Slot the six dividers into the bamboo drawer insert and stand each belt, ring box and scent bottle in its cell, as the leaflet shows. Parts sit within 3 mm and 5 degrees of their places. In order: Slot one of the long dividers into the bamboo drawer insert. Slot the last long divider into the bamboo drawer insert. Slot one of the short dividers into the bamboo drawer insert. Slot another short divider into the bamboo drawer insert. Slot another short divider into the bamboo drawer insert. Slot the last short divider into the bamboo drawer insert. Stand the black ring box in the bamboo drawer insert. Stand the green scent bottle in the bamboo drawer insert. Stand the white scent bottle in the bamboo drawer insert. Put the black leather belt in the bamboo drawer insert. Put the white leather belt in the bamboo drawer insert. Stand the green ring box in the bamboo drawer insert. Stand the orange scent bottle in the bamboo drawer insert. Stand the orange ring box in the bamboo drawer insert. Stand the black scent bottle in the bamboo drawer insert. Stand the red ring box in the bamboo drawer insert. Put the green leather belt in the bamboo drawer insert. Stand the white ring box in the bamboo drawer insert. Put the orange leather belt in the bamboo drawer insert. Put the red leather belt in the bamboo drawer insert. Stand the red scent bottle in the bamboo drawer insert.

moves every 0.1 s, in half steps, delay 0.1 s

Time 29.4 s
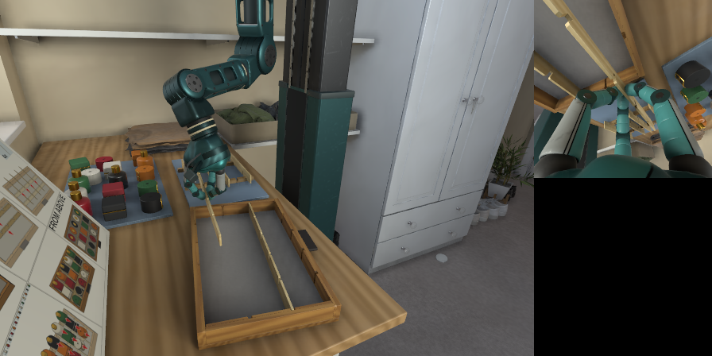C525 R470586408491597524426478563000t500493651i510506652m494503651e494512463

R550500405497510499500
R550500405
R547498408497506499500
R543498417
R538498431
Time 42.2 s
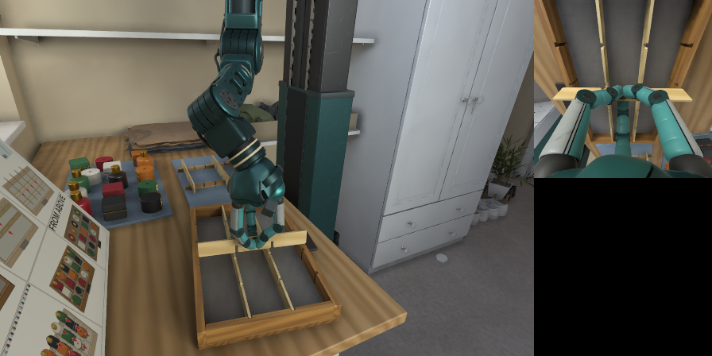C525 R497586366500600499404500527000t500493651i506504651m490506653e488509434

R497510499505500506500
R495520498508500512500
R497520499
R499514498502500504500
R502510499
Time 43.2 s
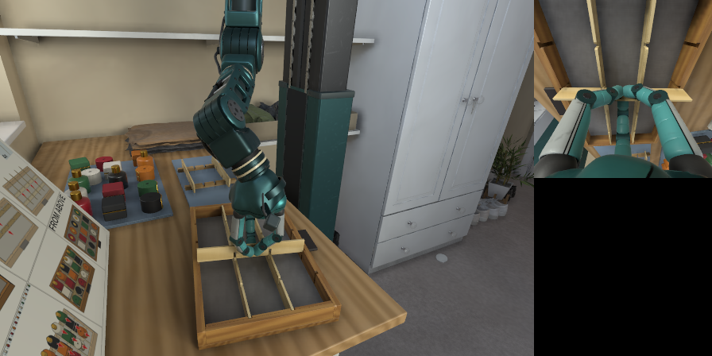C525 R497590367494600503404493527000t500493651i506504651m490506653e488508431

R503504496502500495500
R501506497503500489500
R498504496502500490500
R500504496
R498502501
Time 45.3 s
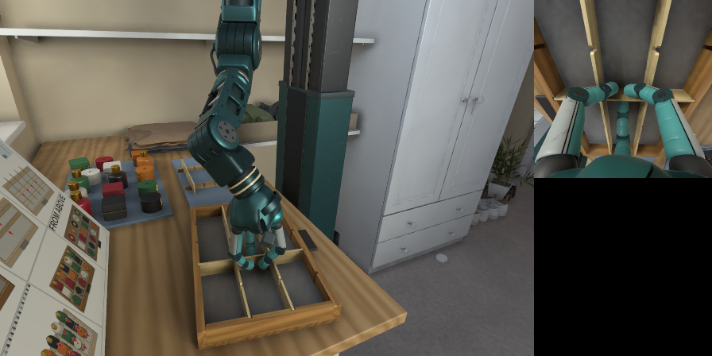C525 R497598367500600505404499526015t500482652i510506650m484509653e487506425

Ri512507504
R495490498i513508505
R494470497t500498501i514508505
R493448499500502500500i512507504
R494430505502504499500i502501500
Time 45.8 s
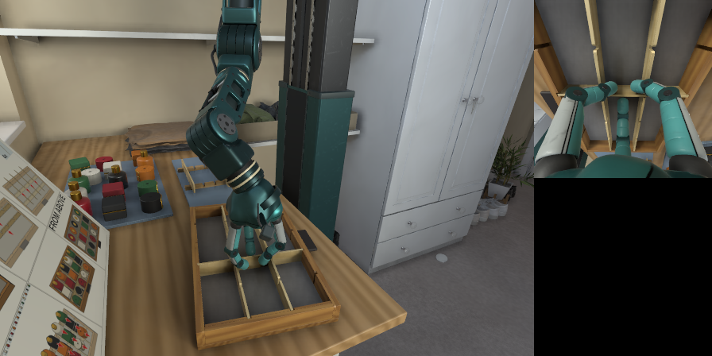C525 R496592366500600504404499527026t500481653i523513654m484509652e487508429

R480434526500512500500t500501500i495497499
R454458555500524500500i493496498
R435482579500534500500
R427494585500538500500
R427498585500538500500
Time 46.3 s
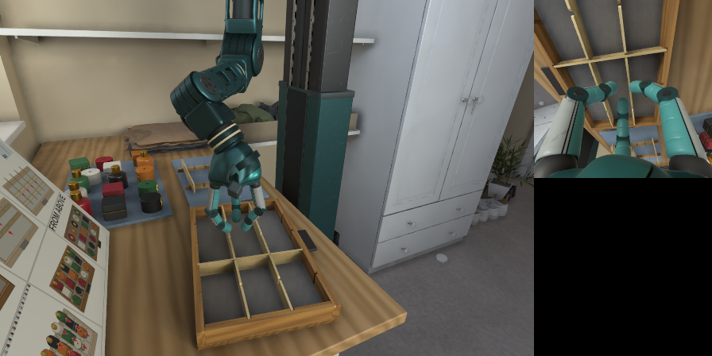C525 R484582381501600504412499548021t500482653i517510653m484509652e488512449

R426502583499538503500
R426502583499538503500
R426502583501538502500
R424502584501538502500
R423504582501538502500
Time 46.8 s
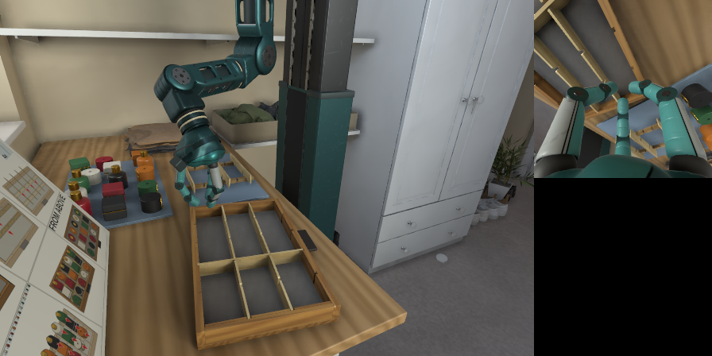C525 R465582403502600502433500575021t500482653i516510653m484509652e496512462

R424504584499540503500
R428506587502540504500
R433506589502538504500
R441504591502538504500
R453504596502538504500
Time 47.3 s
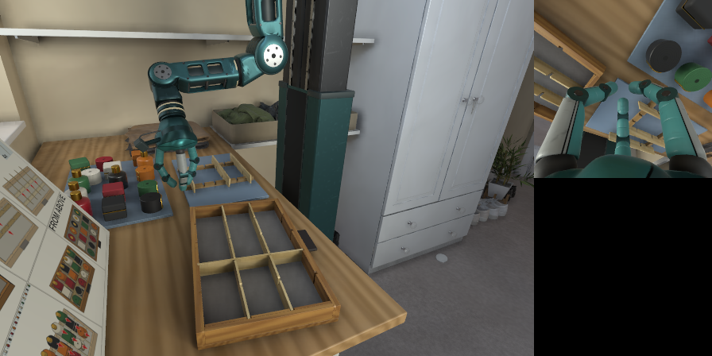C525 R448583425502600500463501593021t500482653i516510653m484509652e502511459

R462506601502538504500
R474508606503538501500
R486508608503538501500
R493508605503536501500
R499506593503532501500
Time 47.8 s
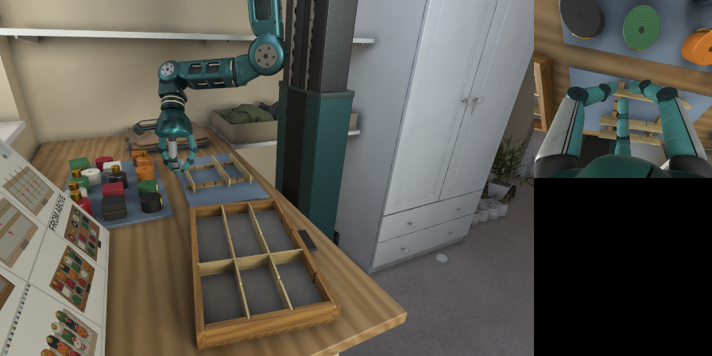C525 R442585452500600499497501600021t500482653i516510653m484509652e502511452

R499504577503526501500
R499504559503520501500
R500504538503512501500
R498502519
hold
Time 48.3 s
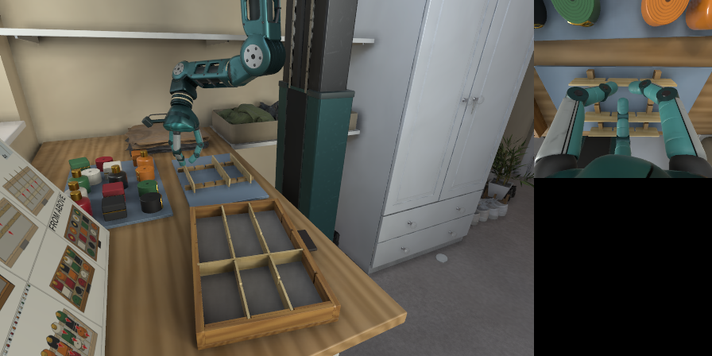C525 R442586465500600500512500599021t500482653i516510653m484509652e499511450

R500500500
hold
R502508499
R501522497
R501534497
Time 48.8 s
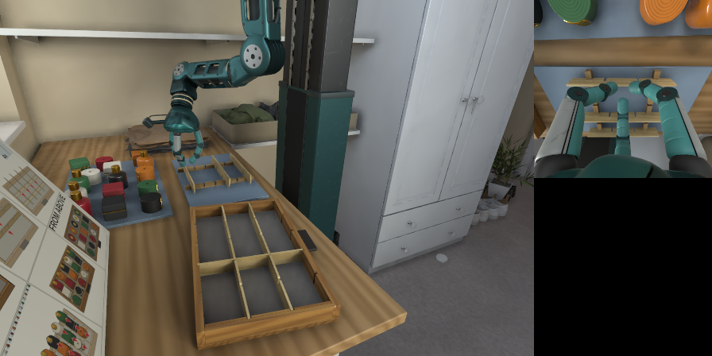C525 R442588465500600500512500599021t500482653i516510653m484509652e499511450

R502538499
R502536499
R500528500
R500518500
hold
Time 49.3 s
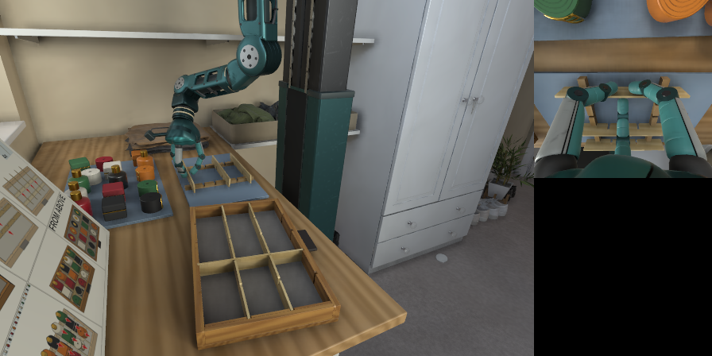C525 R442596465500600500512500599021t500482653i516510653m484509652e497512452

hold
hold
Rt500505500i496497500m504498500
hold
Rt500505500i495497500m504497500
Rt500505500i495497500m505497500
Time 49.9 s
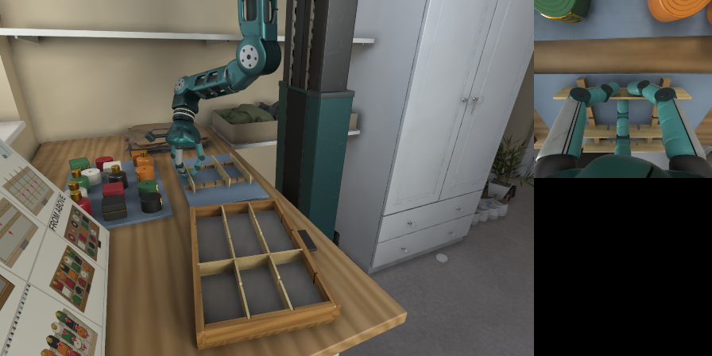C525 R442596465500600500512500599013t500486653i513508653m487508653e497512452

Rt500505500i495497500
Rt500505500i495497500m505497500
Rt500506499i499499499m500500499
Rt500504498i495497497m506496497
Rt500509494i488493492m514492491
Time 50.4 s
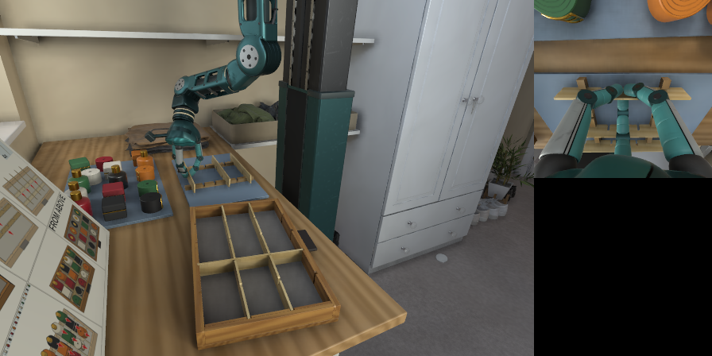C525 R442596465500600500512500599004t500492653i509505653m488507654e497512452

Rt500514491i481489487m521488486
R500492500t500515491i481489487m522487485
R500476500
R501464493500496500500
R503458480500490500500t500512493i485491489m519489488
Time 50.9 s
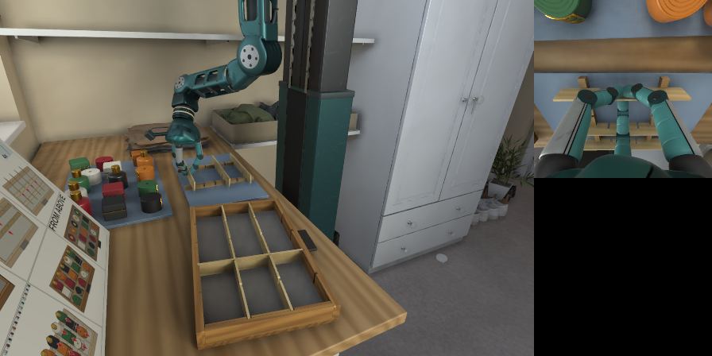C525 R442594465500600500512500599000t500493651i506503651m490506653e497512451

R508464462500482500500t500509495i488493492m516491491
R513478446500472500500t500510494i487492491m517490490
R515488434500466500500t500509495i488493492m516491491
R518492430499464498500t500510494i487492491m517490489
R519494427497464499500t500512493i485491490m519489488
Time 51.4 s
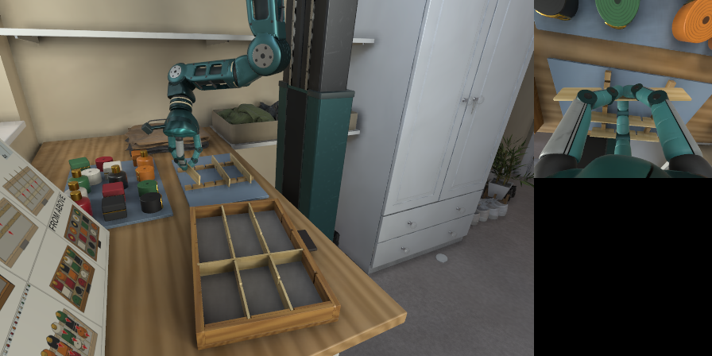C525 R445586454500600501492499600001t500493652i506503651m490506653e504511451

R523496427497464499500t500513492i483490488m521488486
R529498424498462501500t500514491i482490487
R532500423498462501500
R537500420498464501500t500514492
R544502419497464499500
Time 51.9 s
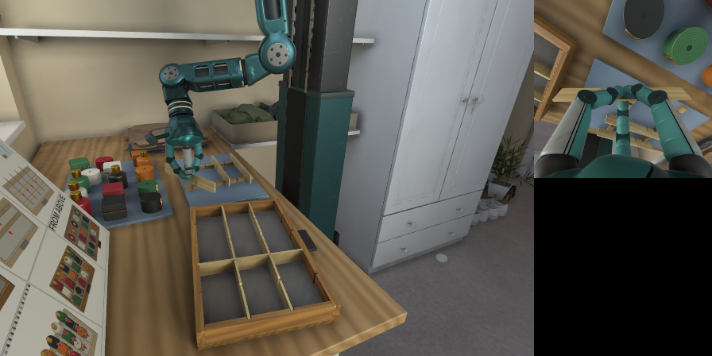C525 R452586432499600501457499590000t500493651i506503651m490506653e507510460

R548502419497464499500
R552502422497464499500
R557500423499462498500
R560500424499462498500
R563500427497464499500
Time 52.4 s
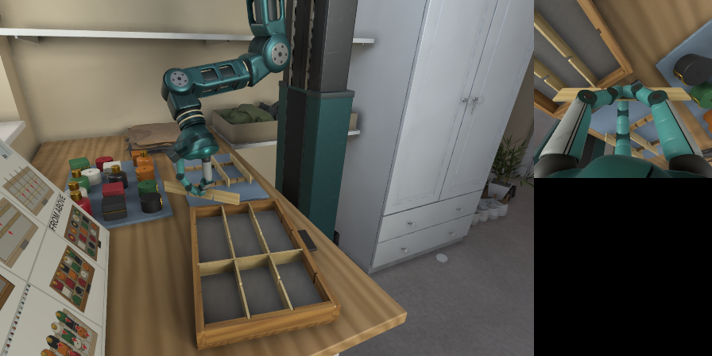C525 R464586414499600501431499573000t500493651i506503651m490506653e502511465

R566500428497464499500
R569498428497464499500
R569498428498464496500
R566498432498466496500
R560498438499470498500
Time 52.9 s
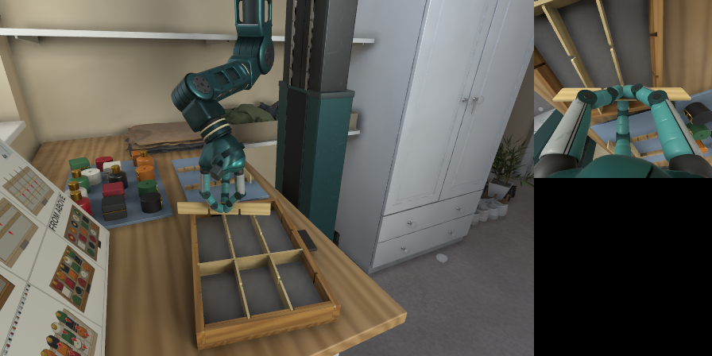C525 R483586393499600500410499543000t500493651i506503651m490506653e491512458

R549500450499476498500
R537504463499482498500
R522504477499488498500
R508502489t500509495i488493492m516491490
R501500497
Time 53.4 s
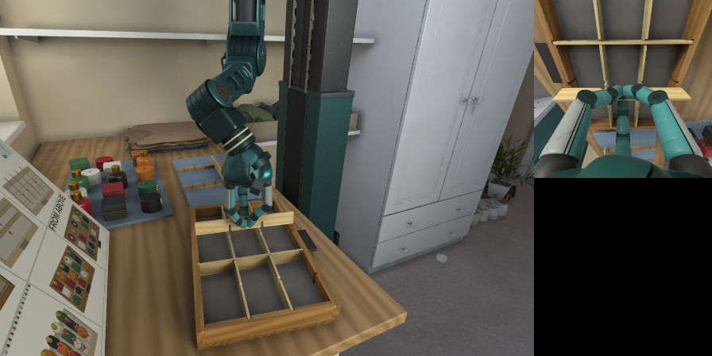C525 R493586383499600500404499527000t500493651i506503651m490506653e489512450

hold
hold
R497508499506500495500
R496516497512500492500
R496518497510502493500
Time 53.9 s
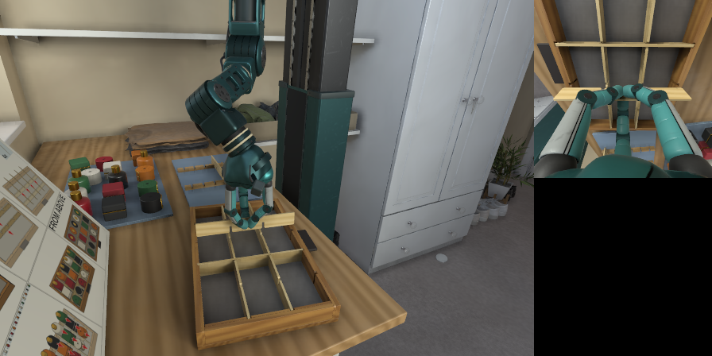C525 R493587383502600503404501527001t500493651i506503651m490506653e488512447

R499516498
R501510497
R501504497
R499500503
R495500507
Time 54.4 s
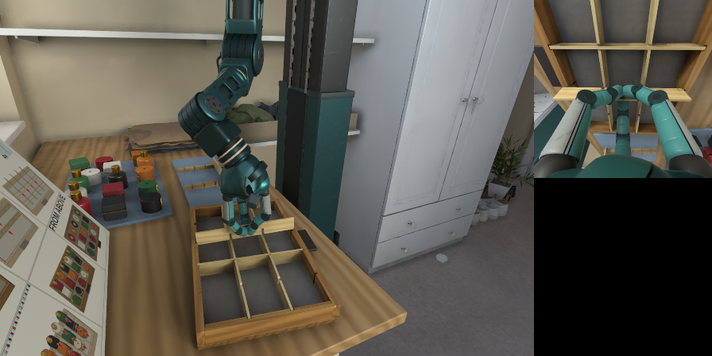C525 R493590382504600506404503528001t500493651i506503651m490506653e487511445

R495502503
R496502497501498502500
R500504496499500507500
R502506499497500513500
R501504497t500511494i486492491m518490489
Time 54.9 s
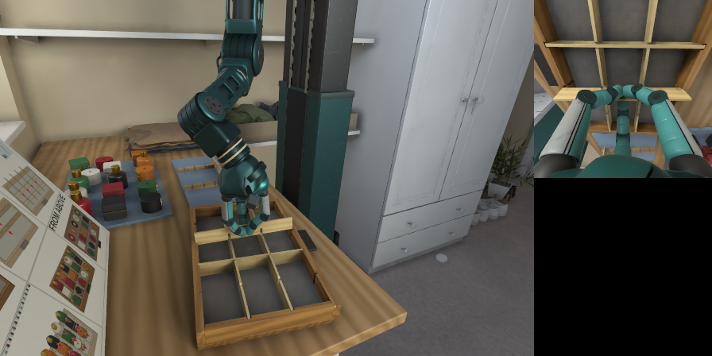C525 R492591382502600506404501527001t500493651i506503651m490506653e488511445

R500502496t500510495i488493492m516491490
R498502501
R498504505t500510494i487492491m517490489
R499516503t500512493i485491490m519489488
R502526499t500510494i487492491m517490490
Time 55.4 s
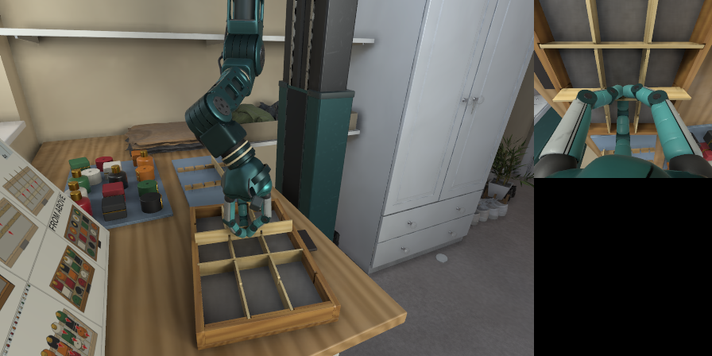C525 R492592383499600505404497527001t500493652i506503651m490506653e488511446

R502528499t500512493i485491490m519489488
R500524500t500513492i483490488m521488486
R500514500t500511494i486492491m518490489
Rt500509495i488493492m516491490
Rt500510494i487492491
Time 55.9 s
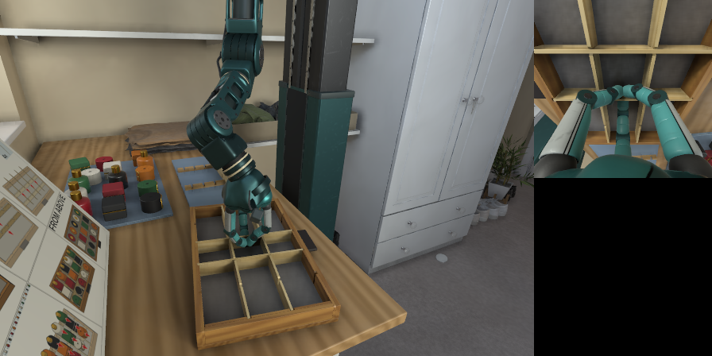C525 R492597382499600505404497527000t500493651i506503651m490506653e488511443

Rt500512493i485491489m519489488
Ri484491489
Rt500507495i490494493m514492491
Rt500496499i501501498m503498496
Rt500489501i509505501m495503499
Rt500489502i510506502m494503500
